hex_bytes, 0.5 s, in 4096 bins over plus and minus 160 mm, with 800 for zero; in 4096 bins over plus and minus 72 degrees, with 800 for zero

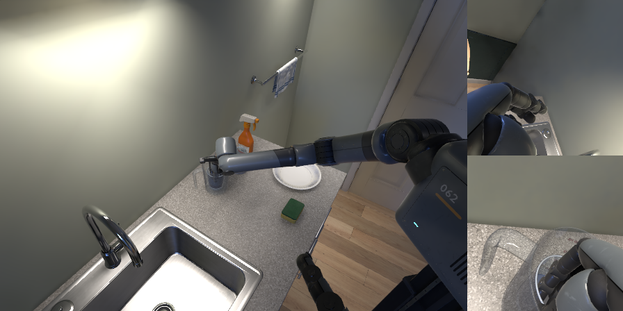R -57 822 790, 0 98 -20, -28 19 94, 0, tips 18 36 124, 24 55 124, 6 50 121, -13 55 119. L 42 291 99, -49 34 80, 72 -36 60, 96, tips 17 13 122, 29 -106 124, 6 -107 125, -18 -107 121. Camera 910, 2 66 75, 100 -3 0

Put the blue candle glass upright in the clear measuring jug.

8047F88008057FF801E5180374A82180E89E81A80086C81A7F286A80D800800800800800800000800800800800800800800800800800800800
